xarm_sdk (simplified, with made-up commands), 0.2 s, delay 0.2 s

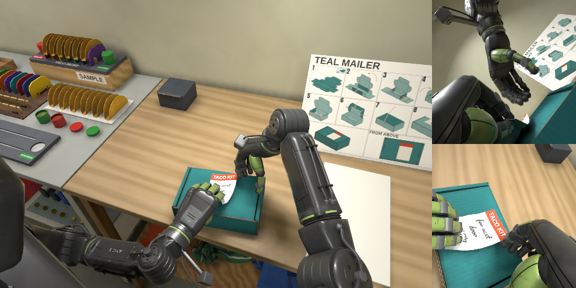R 520 4 962, -28 -12 -95, 40 89 -23, 63, tips 15 8 124, 21 86 125, 5 85 125, -13 86 121, -27 88 109. L 443 50 946, 81 21 -55, -58 17 -80, 0, tips 16 -43 124, 21 -53 125, 4 -51 125, -12 -48 120, -27 -49 109. Base. Camera 97 -259 1580, 55 47 -69, 60 -80 -7
right.set_servo_cartesian([520.4, 4.2, 962.0, -166.5, -11.5, 152.8])
right.set_gripper_position(556)
right.move_thumb(14.5, 7.9, 124.1)
right.move_index(21.4, 85.8, 125.0)
right.move_middle(4.5, 85.4, 125.0)
right.move_ring(-12.6, 85.8, 121.3)
right.move_little(-27.2, 88.1, 109.0)
left.set_servo_cartesian([442.7, 49.6, 946.4, -124.5, 15.2, -85.5])
left.set_gripper_position(0)
left.move_thumb(15.6, -43.5, 123.7)
left.move_index(21.0, -52.7, 125.0)
left.move_middle(4.0, -50.8, 125.1)
left.move_ring(-12.5, -47.5, 120.5)
left.move_little(-27.2, -49.4, 109.2)
base.move(0.0, 0.0, 0.0)

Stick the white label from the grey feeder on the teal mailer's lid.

right.set_servo_cartesian([509.5, 32.6, 956.1, -166.5, -11.6, 160.6])
right.set_gripper_position(555)
right.move_thumb(14.6, 8.0, 124.2)
right.move_middle(4.1, 85.9, 125.2)
right.move_ring(-12.5, 85.8, 121.3)
left.set_servo_cartesian([442.9, 49.0, 946.8, -124.5, 15.3, -85.5])
left.move_thumb(19.4, -53.3, 120.3)
left.move_index(20.1, -43.0, 120.9)
left.move_middle(4.2, -49.0, 124.1)
left.move_ring(-12.5, -47.2, 120.8)
left.move_little(-27.5, -49.9, 109.2)
base.move(0.0, -0.1, 0.0)
